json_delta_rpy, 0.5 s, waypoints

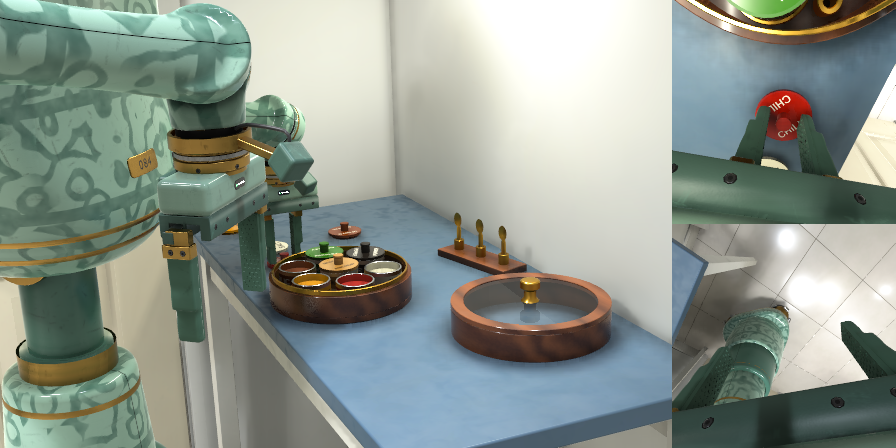R 386 -277 224, 0 0 -100, 0 -100 0, 110. L 129 403 23, -1 1 -100, -76 -64 0, 29. Base. Camera 800 -1038 550, -36 89 -29, 93 36 -5

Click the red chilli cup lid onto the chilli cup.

{"right": {"position": {"x": 0.0, "y": 0.0, "z": -0.3}}, "left": {"position": {"x": -0.3, "y": -0.8, "z": -0.9}, "rotation": {"roll": 0.1, "pitch": -0.1, "yaw": 0.0}, "grip": 0.00}}
